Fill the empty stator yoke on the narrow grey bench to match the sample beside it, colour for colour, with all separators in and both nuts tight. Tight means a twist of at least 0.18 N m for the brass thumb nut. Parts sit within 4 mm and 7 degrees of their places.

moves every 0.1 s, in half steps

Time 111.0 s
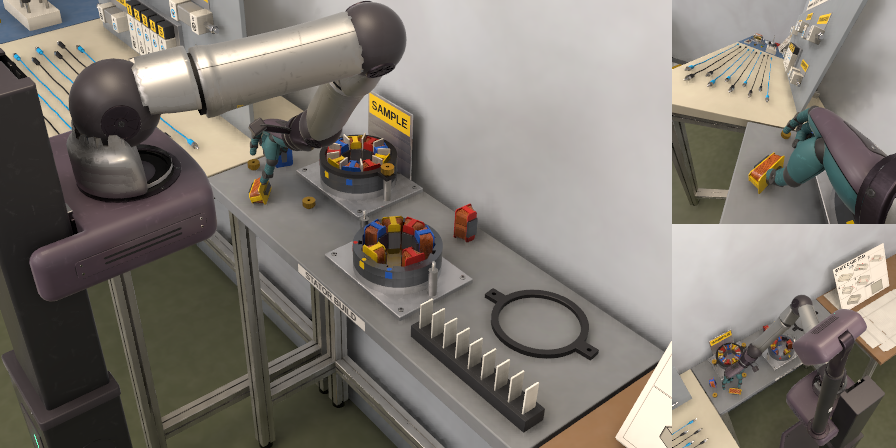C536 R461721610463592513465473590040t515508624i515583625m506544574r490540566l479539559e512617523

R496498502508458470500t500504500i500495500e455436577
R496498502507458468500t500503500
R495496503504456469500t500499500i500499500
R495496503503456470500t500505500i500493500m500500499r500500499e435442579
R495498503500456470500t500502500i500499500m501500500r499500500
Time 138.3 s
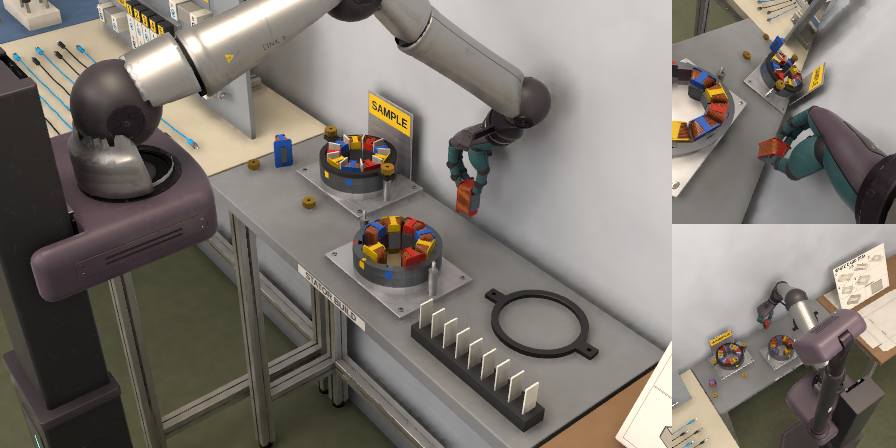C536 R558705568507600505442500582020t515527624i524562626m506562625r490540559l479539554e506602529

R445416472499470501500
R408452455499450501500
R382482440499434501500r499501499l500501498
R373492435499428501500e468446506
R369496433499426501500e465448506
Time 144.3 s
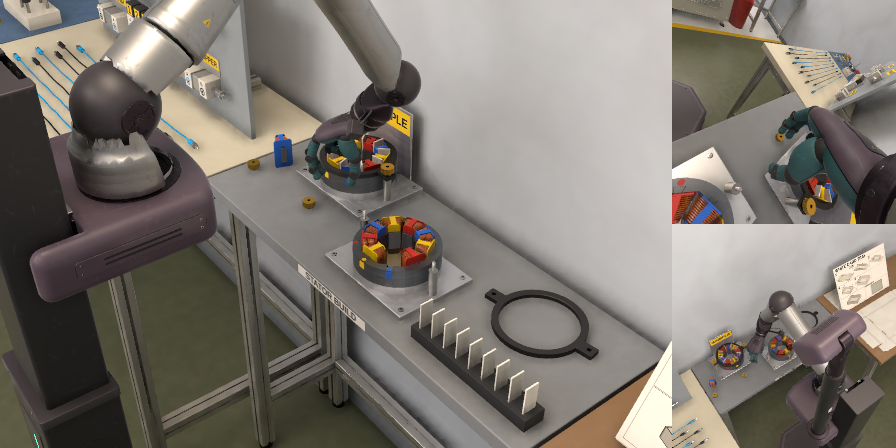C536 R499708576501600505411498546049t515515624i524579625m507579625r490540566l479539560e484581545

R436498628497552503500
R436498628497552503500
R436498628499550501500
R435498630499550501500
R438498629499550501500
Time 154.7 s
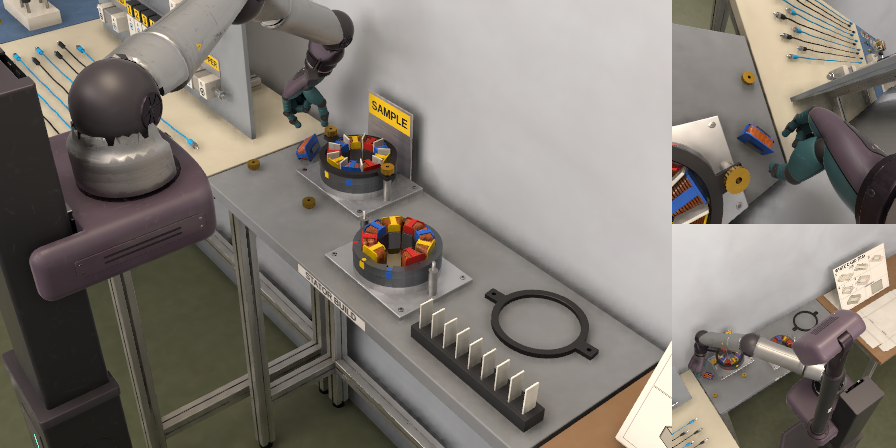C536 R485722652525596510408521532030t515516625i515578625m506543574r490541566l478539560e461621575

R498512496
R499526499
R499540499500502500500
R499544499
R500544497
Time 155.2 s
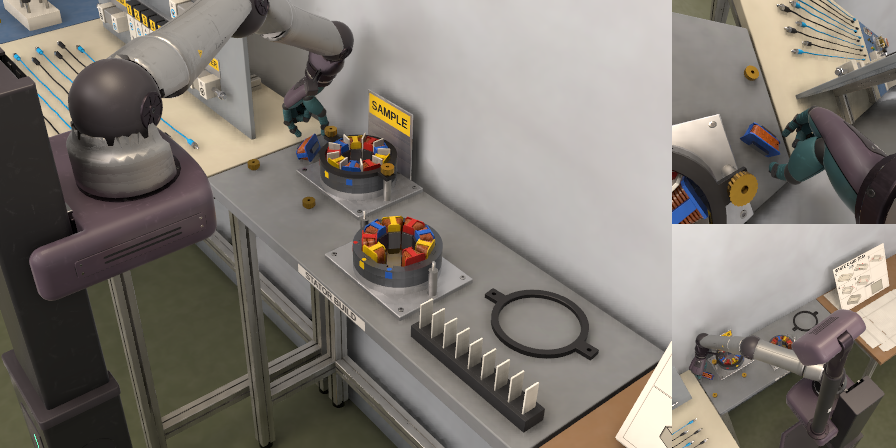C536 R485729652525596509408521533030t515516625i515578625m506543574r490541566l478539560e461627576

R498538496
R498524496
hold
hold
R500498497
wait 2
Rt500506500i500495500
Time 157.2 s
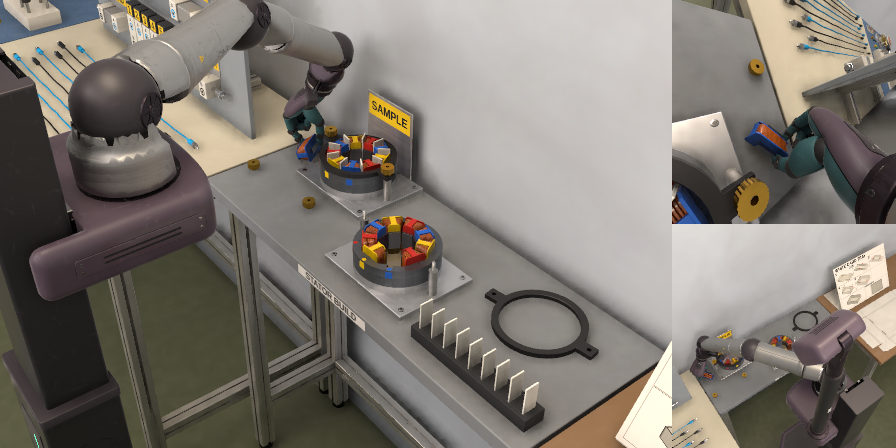C536 R485733652525596509408521533011t515528624i515565625m506543573r490541565l479539559e462632575

Rt501508498i501493498m500500497r500500497l501500497
Rm500500497r500500497l500500498
Rm500500497l500500498
R498494496m500500497r500500497l500500498
R498488496
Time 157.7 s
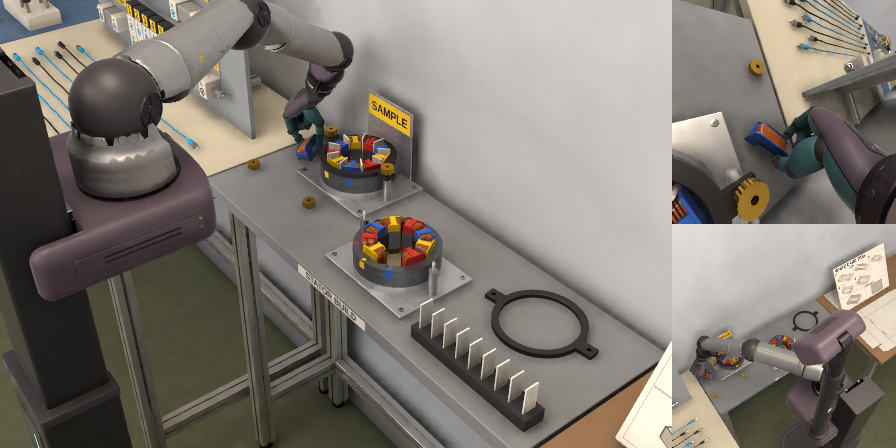C536 R485733652525596509408521533011t515529624i515565625m507543568r490540561l479539555e462632575

R498478496m500500497r500501498l500501498
R498470496501500501500e508476500
R498466493t500505499i500494499m500501498l500501499
R499464489502500504500t500504499i501495499m500501500l500501500
R498468482503500508500t500505499i501494499m500500501r500500501l500500501
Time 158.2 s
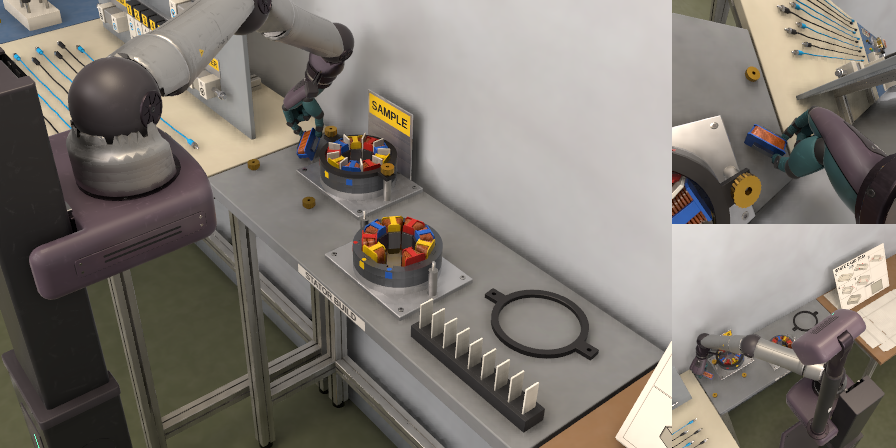C536 R485727651524597510408519533011t515529624i515566625m507544565r490541559l478541553e463625575

R494472476503500511500t500506499i501493499
R493476472504500514500i501492498r500501500
R493478469504500514500t500507498m500500499l500500499
R494478471505500515500i501492498m500501499r500501498l500501499
R494478471505500515500
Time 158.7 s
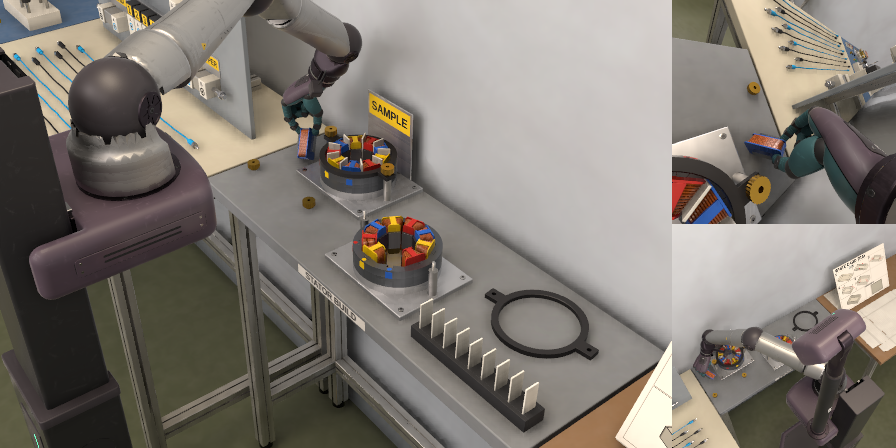C536 R483723646514598513406509534011t515529624i515565625m507544565r490542558l478541553e466617573

R494478471506500514500m500501499
R493478469506500514500
R490482472510500509500
R486488479516498503500
R485494487520500496500
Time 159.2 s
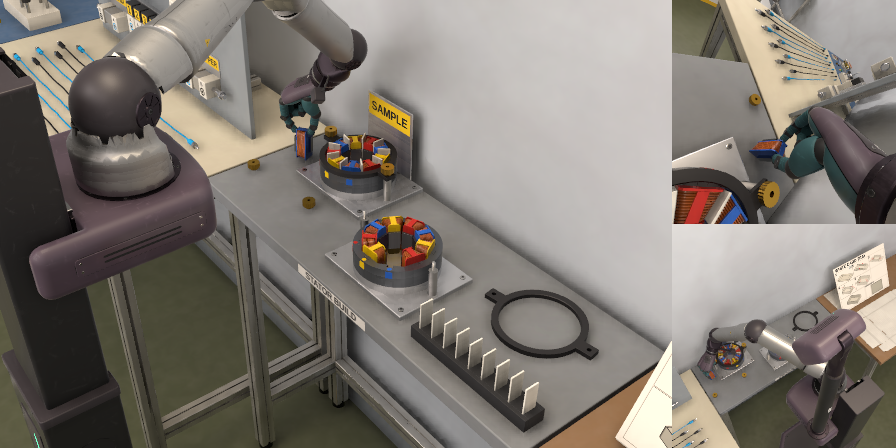C536 R482720642507598520406500534011t515529624i515565625m507545565r490542558l478541553e470610570

R484496491522500493500
R485500492524500492500
R487500491524500492500
R488504492519500493500
R491506495514500496500
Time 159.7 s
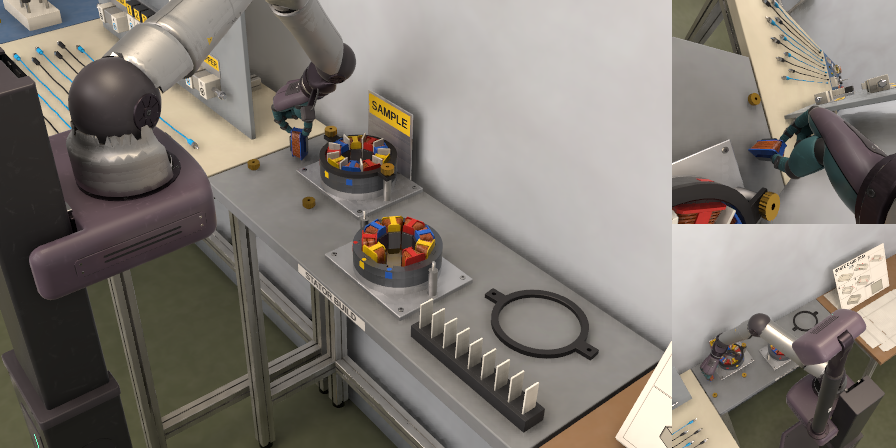C536 R479720641513592536406500534011t515529624i515565625m507545565r490542558l478541553e473603566

R496510496
R497512497
hold
R500504497501500499500
hold
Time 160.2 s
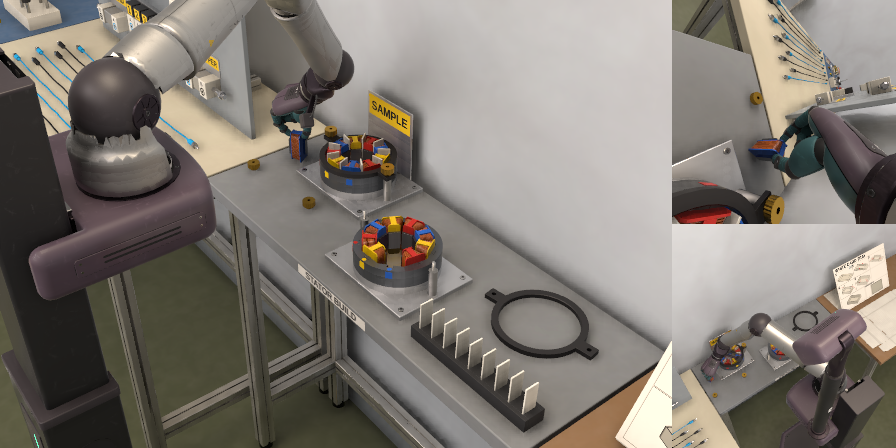C536 R478722641514591539406500534011t515529624i515565625m507545565r490542558l478541553e475605566

hold
hold
R500500497
R500496497
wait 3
R500498497t500504499i500496499
Rt499500500i500499500
Rt500498500i500502500
Rt500496500i500504500
Rt500489500i500511500m500500502r500500502l500500501
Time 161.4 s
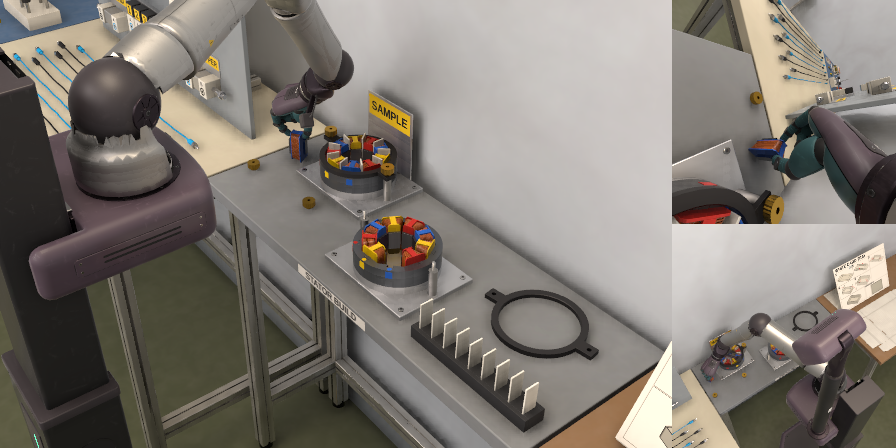C536 R478722641514591539406500534015t515527624i515567625m507545565r490542558l478541553e475604566

Rt500485500i500515500m500498504r500500503
Rt500488500i500511500m500499507r499500504l501498503
Rm500499507r500498505l501498504
Rl500499503
Rr500498503l500500502
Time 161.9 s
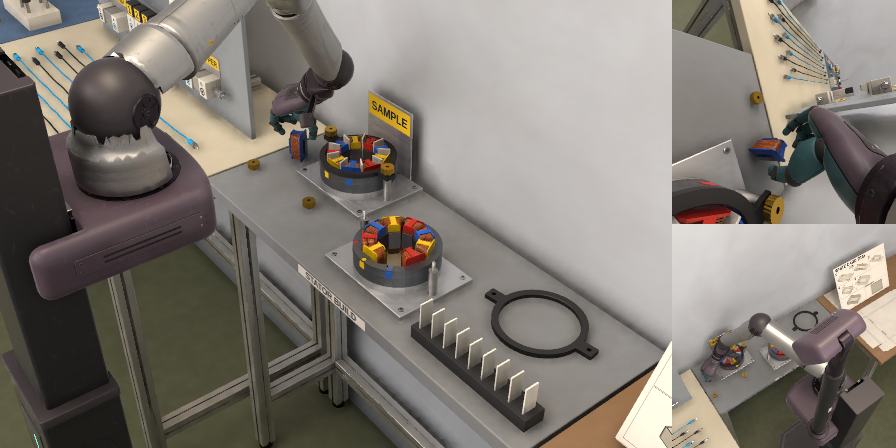C536 R478722641514591539406500534035t515512624i515581626m507543573r490541564l479539557e475604566

R500492497m500500501r500500502l500500502
R500480497499500501500r500500502
R500466500489500503500
R500454503475502510500l501500501
R502452507460504515500
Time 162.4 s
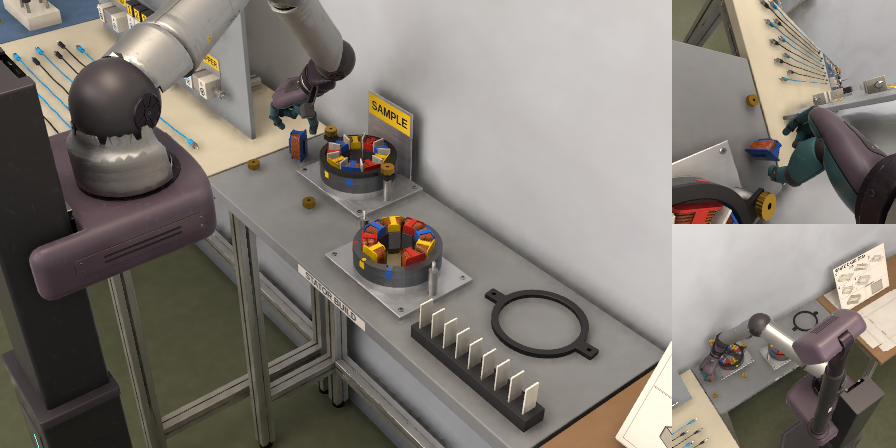C536 R478718642512594533406500534036t515512624i515581626m507543574r490540566l478539559e472602567

R505454510450506520500
R505464507450506517500
R504474504458504514500
R501482501474502508500
hold
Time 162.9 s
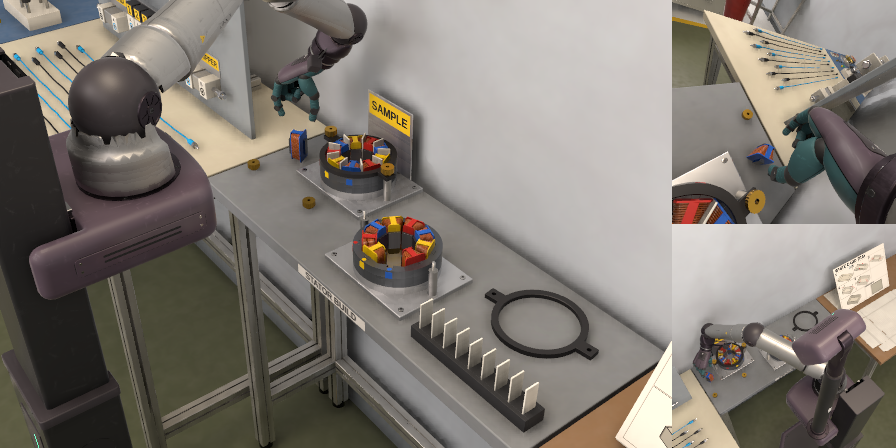C536 R479711642501600502407500537036t515512624i515581626m507543574r490540566l479539559e466611572

hold
hold
R500498497500500500500
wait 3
Rt500498501i501504501m499500505
Rt500490501i503512501m498505522
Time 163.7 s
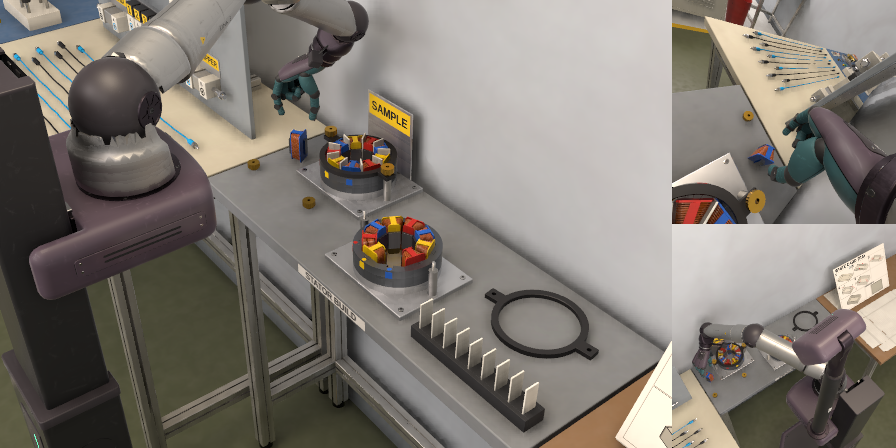C536 R479710642500600500407500537037t515511624i515582626m506543575r490540566l479539559e466612572

Rt500482500i505516500m498527543
Rt500480498i504518498m501552544
Rt500486498i505512498m502552527
R498498496m501537507
Rm500518500
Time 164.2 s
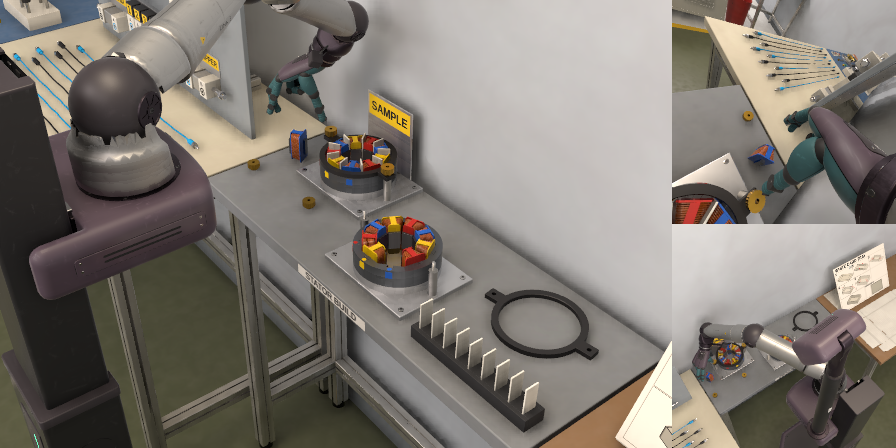C536 R479710642500600500407500537096t515489623i523605624m506598625r490540566l479539559e466612572

Ri501501500m500508500
Rt500505501i500495501m500492500
Rt500511501i500488501m500488500
Rt500515501i500489500m500488500
Rt500513500i501493499m500488500
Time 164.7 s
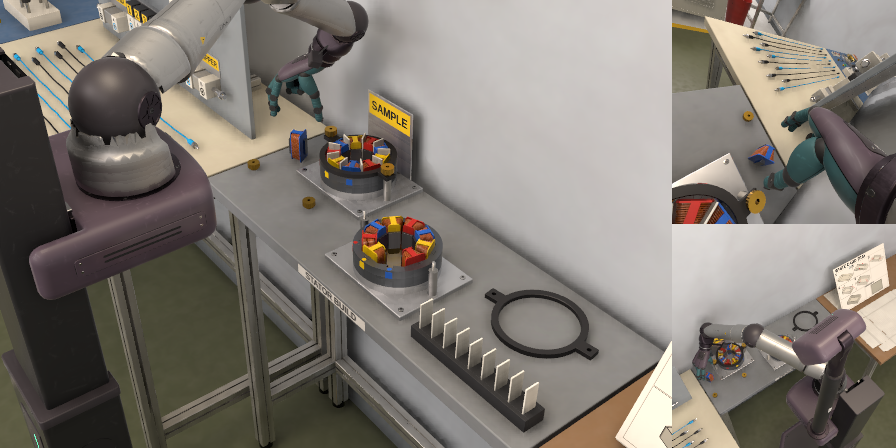C536 R479710642500600500407500537084t515496624i523595627m506596625r490540566l479539559e466612572

Rt500511500i501492499m500488500
Rt500512500i500489500m500488500
Rt500506500i500488500m500495500
Rt500504500i500495500m500496500
Rt500499500i500500499m500499500
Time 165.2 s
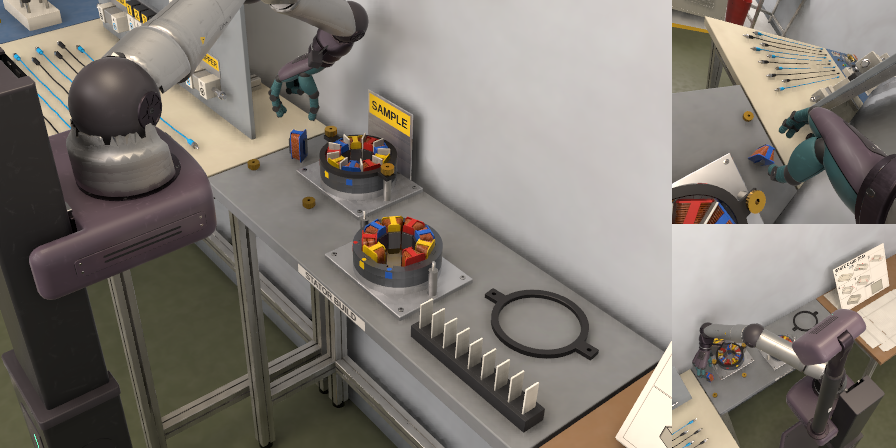C536 R479710642500600500407500537052t515513624i524580625m506580625r490540566l479539559e466612572

Rt501505500i500499500m500496500r500500498l500500499
Rt500502500i500498500m500499500r499500500l500500501
Rt500504500i500497501m500498500r500500499l500499500
Rt500499500i500499500m500501500r500500501l500500501
hold
Rt500499500
R500504497
R500510497
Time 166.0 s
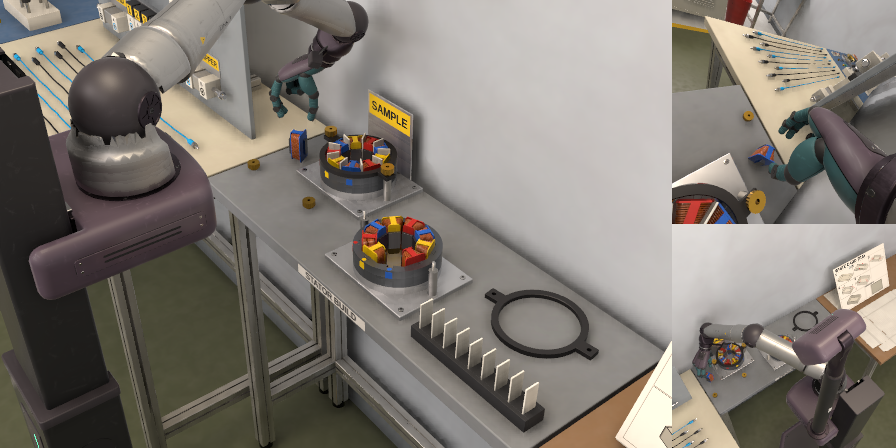C536 R479711642500600500407500537049t515515625i524579625m506579625r490540566l479539560e466612572

R500516497
R500516497
R500518497
R500518497
R500518497
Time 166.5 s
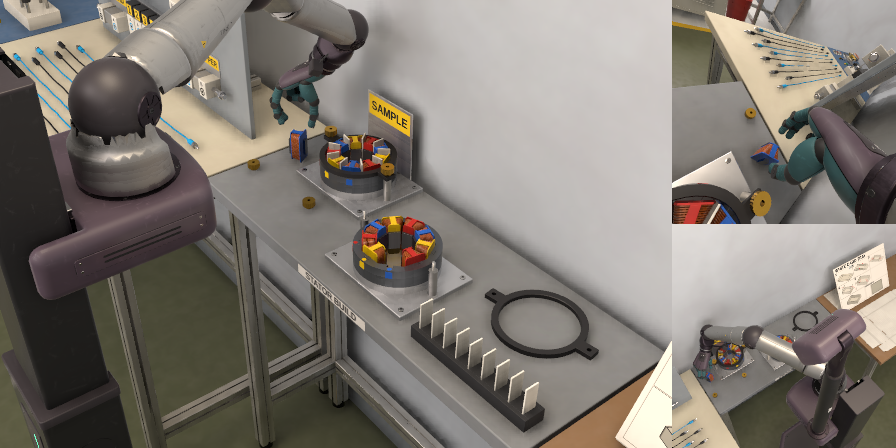C536 R479715642500600500407500537049t515515625i524579625m506579625r490540566l479539560e467615572

R500514497
R500508497
R498504496
hold
hold
hold
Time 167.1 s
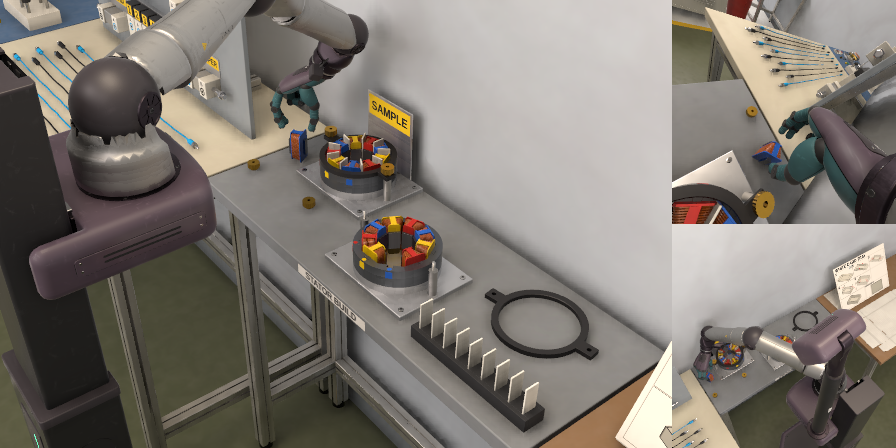C536 R479717642500600500407500537049t515515625i524579625m506579625r490540566l479539560e467617573

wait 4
R499508499
R499520499
R499528499e511534499
R499528499500498500500
R499518499
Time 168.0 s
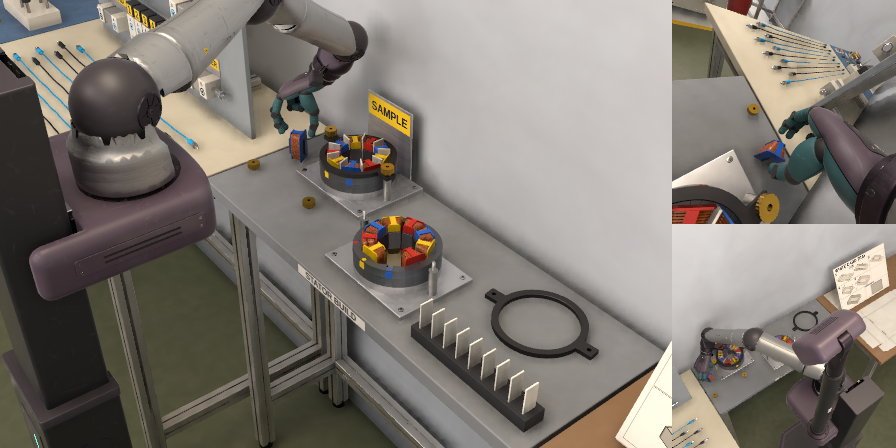C536 R479721643500600500407500537049t515515625i524579625m506579625r490540566l479539560e468621573

hold
hold
hold
Rt500505500i500495500m500495500
hold
Rt500505500i500495500m500495500
